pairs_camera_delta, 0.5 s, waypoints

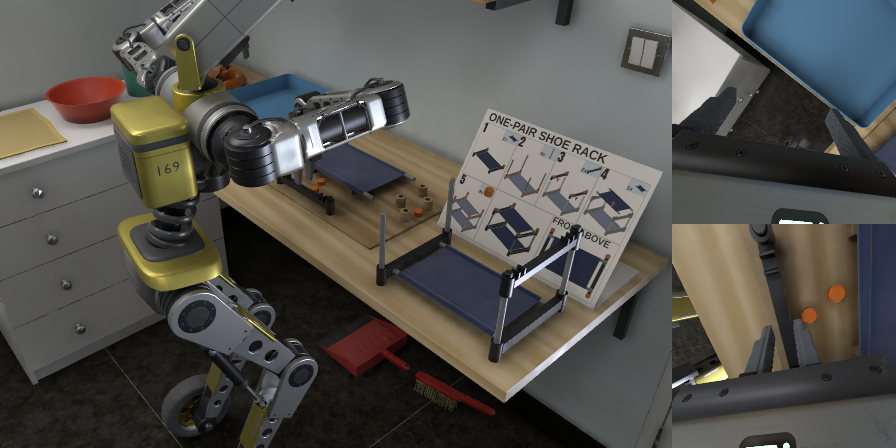R -83 -121 1629, -10 75 65, 76 -36 54, 25. L -319 -518 1888, 5 64 77, 90 30 -31, 110. Base. Camera 859, -1 -84 -55

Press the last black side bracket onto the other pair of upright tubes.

R: position x=+1 y=+34 z=+22 rotation rx=+0.0 ry=+0.0 rz=+0.0 | L: position x=+0 y=+0 z=+0 | base forward=+0 left=+0 turn_left=+0.0
